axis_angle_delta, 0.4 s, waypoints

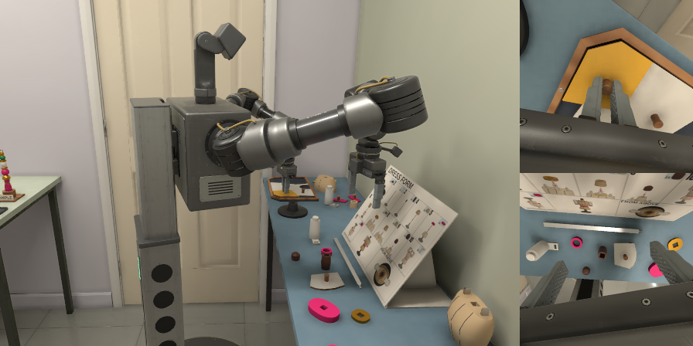R 442 -275 236, 0 0 -100, 0 -100 0, 110. L 487 347 36, 0 0 -100, -1 100 0, 13. Base. Camera -211 -1133 627, 34 89 -30, 93 -36 2

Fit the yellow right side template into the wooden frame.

right position: 0.0 0.0 0.0
left position: 0.0 0.0 -0.7; gripper: 0.0
base: 0.0 0.0 0.0
